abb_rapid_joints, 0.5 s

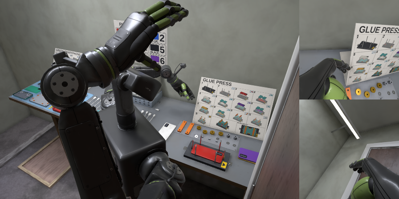R joints 51 140 51 91 -55 73 -140, 54 -196 771, 91 15 -39, 39 4 92, 96, tips 15 -12 123, 21 106 124, 4 106 125, -13 107 122, -28 104 102. L joints 97 70 -98 98 94 -51 86, 541 291 185, 11 -76 -64, -73 -50 47, 89, tips 15 5 124, 24 -98 126, 6 -99 126, -10 -40 66, -22 -39 60. Torso joints 444. Base. Camera -182 -570 920, 38 74 -55, 87 -48 -4
T_ROB_R: MoveAbsJ [51.4,139.7,51.4,91.2,-55.2,73.5,-139.6], vmax, fine, tool0;
T_ROB_R: g_MoveTo 96.0;
T_ROB_R: Set_thumb [14.9,-12.0,123.1];
T_ROB_R: Set_index [21.1,105.7,124.2];
T_ROB_R: Set_middle [3.9,106.3,125.3];
T_ROB_R: Set_ring [-12.6,106.7,121.6];
T_ROB_R: Set_little [-28.1,104.4,102.2];
T_ROB_L: MoveAbsJ [97.5,70.2,-98.1,98.2,94.3,-50.7,85.7], vmax, fine, tool0;
T_ROB_L: g_MoveTo 88.6;
T_ROB_L: Set_thumb [15.5,5.2,124.4];
T_ROB_L: Set_index [23.7,-98.1,125.6];
T_ROB_L: Set_middle [6.3,-98.7,125.6];
T_ROB_L: Set_ring [-9.8,-40.0,65.9];
T_ROB_L: Set_little [-21.6,-38.9,59.7];
Set_torso [444.1];
Set_base [0.0,0.0,0.0];

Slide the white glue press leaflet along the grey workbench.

T_ROB_R: MoveAbsJ [51.5,139.7,51.4,91.2,-55.2,73.5,-139.6], vmax, fine, tool0;
T_ROB_L: MoveAbsJ [88.6,63.8,-95.2,77.0,108.0,-46.4,67.7], vmax, fine, tool0;
T_ROB_L: g_MoveTo 88.7;
T_ROB_L: Set_thumb [15.7,5.9,124.3];
T_ROB_L: Set_index [23.6,-98.5,125.5];
T_ROB_L: Set_middle [6.3,-98.5,125.6];
T_ROB_L: Set_little [-21.2,-39.3,59.4];
Set_base [-0.1,0.1,0.0];
